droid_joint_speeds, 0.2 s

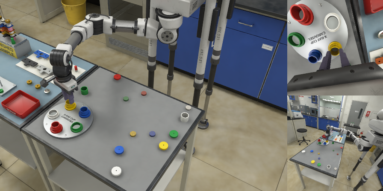R joints 65 94 -83 88 -87 97 -146, 767 -203 59, 1 0 -100, -18 -98 0, 27. Torso joints 522. Base. Camera 1393 579 972, -62 -39 -69, -53 85 0

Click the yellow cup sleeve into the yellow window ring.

[0.00, 0.00, 0.00, 0.00, 0.00, 0.00, 0.00, 0.80, 0.000, 0.000, 0.000, 0.00]
